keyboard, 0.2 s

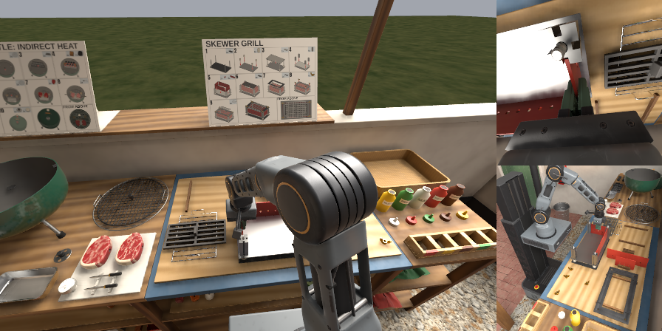R -24 594 404, 0 100 -1, -99 0 -10, 3. Base. Camera 718, 0 63 77, 100 0 0

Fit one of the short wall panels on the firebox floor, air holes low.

> f1 z21
